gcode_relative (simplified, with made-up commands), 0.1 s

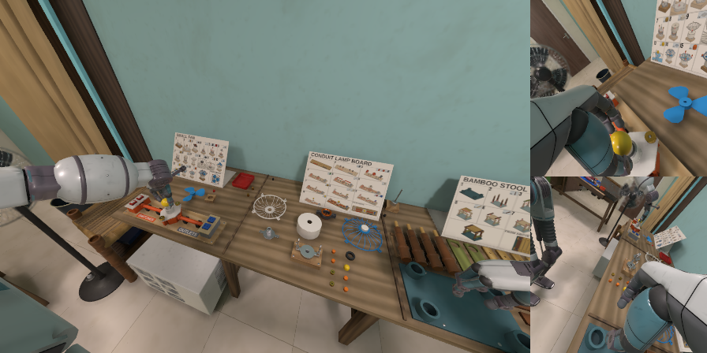R 487 -429 1018, 0 -1 -100, 8 100 -1, 27, tips 21 25 154, 22 91 155, 9 55 92. L 556 698 939, 2 0 -100, -22 -98 0, 51, tips 22 -22 153, 34 -93 155, 9 -94 155. Base. Camera 131 28 1550, 75 27 -60, 34 -94 0

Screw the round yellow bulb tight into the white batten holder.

T1 G91 G1 X0.0 Y0.0 Z0.0 A0.0 B0.0 C0.0 S27.1
T2 G91 G1 X0.4 Y-0.6 Z-0.6 A0.0 B0.1 C0.1 S51.6
